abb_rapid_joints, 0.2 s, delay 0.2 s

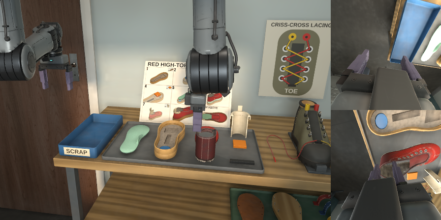R joints -22 4 4 107 -45 -83 -47, 280 -231 134, 0 1 -100, 100 1 0, 36. L joints -9 -2 13 111 2 -101 -15, 366 328 225, 0 0 -100, 0 -100 0, 94. Torso joints 770. Base. Camera -682 -280 548, 92 16 -35, 17 -99 0
T_ROB_R: MoveAbsJ [-21.7,3.7,3.7,106.5,-45.4,-82.7,-47.2], vmax, fine, tool0;
T_ROB_R: g_MoveTo 36.3;
T_ROB_L: MoveAbsJ [-9.2,-1.8,13.3,110.7,2.0,-101.4,-15.4], vmax, fine, tool0;
T_ROB_L: g_MoveTo 94.0;
Set_torso [770.4];
Set_base [0.0,0.0,0.0];

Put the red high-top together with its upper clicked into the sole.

T_ROB_R: MoveAbsJ [-19.4,-1.2,25.6,102.6,-53.0,-80.8,-62.4], vmax, fine, tool0;
T_ROB_L: MoveAbsJ [-9.2,-1.8,13.2,110.7,2.0,-101.3,-15.3], vmax, fine, tool0;
